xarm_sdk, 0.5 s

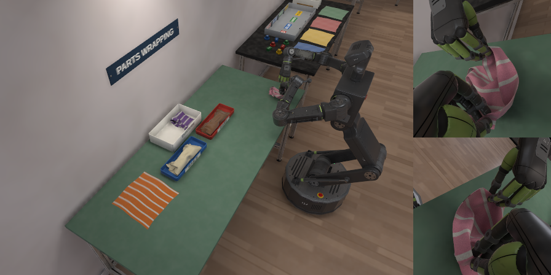R 458 -135 84, 0 3 -100, -31 95 3, 0, tips 15 38 125, 22 50 126, 4 49 126, -13 47 121, -28 49 109. L 400 -9 87, 2 -2 -100, -71 71 -2, 0, tips 16 -42 122, 20 -57 125, 4 -56 124, -12 -52 122, -28 -54 109. Base. Camera -4 1684 1407, 37 -58 -73, -85 -53 -1
right.set_servo_cartesian([458.0, -134.8, 84.2, 178.2, 0.3, -162.1])
right.set_gripper_position(0)
right.move_thumb(15.0, 38.0, 125.0)
right.move_index(22.2, 50.2, 125.6)
right.move_middle(4.4, 48.9, 125.9)
right.move_ring(-12.6, 46.7, 121.2)
right.move_little(-28.0, 49.3, 109.3)
left.set_servo_cartesian([399.9, -9.4, 87.0, -178.6, -0.1, -135.1])
left.set_gripper_position(0)
left.move_thumb(15.8, -42.2, 121.9)
left.move_index(20.2, -57.4, 124.7)
left.move_middle(3.7, -55.8, 124.2)
left.move_ring(-12.1, -52.4, 121.8)
left.move_little(-27.6, -54.4, 109.1)
base.move(0.0, 0.0, 0.0)

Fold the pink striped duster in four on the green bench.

right.set_servo_cartesian([455.5, -132.3, 105.8, 178.4, 2.8, -173.7])
right.set_gripper_position(4)
right.move_thumb(16.7, 58.2, 117.3)
right.move_index(19.9, 38.0, 120.5)
right.move_middle(4.8, 42.0, 122.5)
right.move_ring(-12.6, 46.6, 121.2)
right.move_little(-27.9, 49.8, 109.3)
left.set_servo_cartesian([406.5, 6.0, 106.8, -177.3, 2.0, -135.1])
left.set_gripper_position(2)
left.move_thumb(17.0, -51.5, 118.0)
left.move_index(20.0, -49.6, 121.8)
left.move_middle(4.0, -53.8, 123.1)
left.move_ring(-12.1, -52.3, 121.7)
left.move_little(-27.5, -54.3, 109.1)
base.move(0.1, 0.1, 0.0)
